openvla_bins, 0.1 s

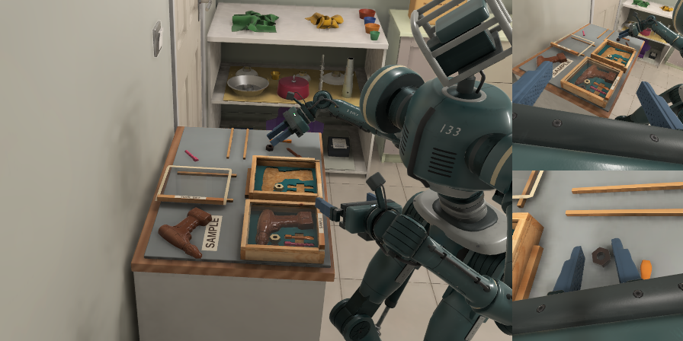R 55 -106 2101, -80 59 13, -23 -51 83, 37. L 186 64 1300, -37 -25 90, 93 -7 36, 110. Base. Camera 1032, 3 -86 -51

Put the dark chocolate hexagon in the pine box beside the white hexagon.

128 131 130 128 128 128 85 128 128 128 128 128 128 255 128 128 128
